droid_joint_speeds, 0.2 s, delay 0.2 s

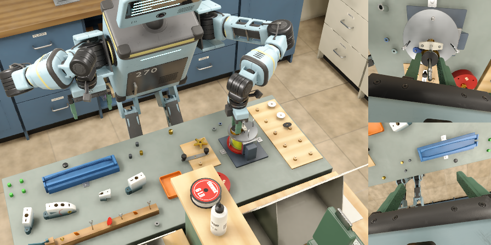R joints 145 66 -83 117 -63 115 -123, 374 -333 288, 0 -1 -100, -1 -100 1, 110. L joints 133 37 -104 102 -77 83 -37, 501 168 118, 0 0 -100, 99 -17 0, 34. Torso joints 413. Base. Camera 1603 -481 1424, -65 26 -71, 39 92 -2

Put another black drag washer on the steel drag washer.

[0.00, 0.00, 0.00, 0.00, 0.00, 0.00, 0.00, 0.00, 0.00, 0.00, 0.00, 0.00, 0.00, 0.00, 0.00, 0.55, 0.000, 0.000, 0.000, 0.00]
